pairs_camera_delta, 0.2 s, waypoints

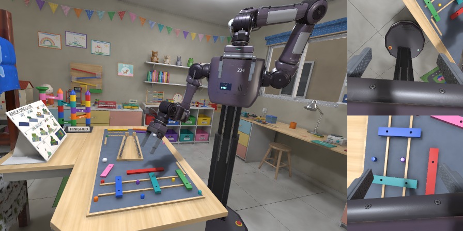R -123 148 784, -45 88 -15, -49 -10 86, 110. L 257 -163 712, -9 97 20, -91 -17 39, 110. Base. Camera 484, 10 -97 -20

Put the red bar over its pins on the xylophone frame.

R: position x=-6 y=+22 z=+34 rotation rx=+6.1 ry=+6.1 rz=-4.4 | L: position x=+0 y=+0 z=+0 | base forward=+0 left=+0 turn_left=+0.0
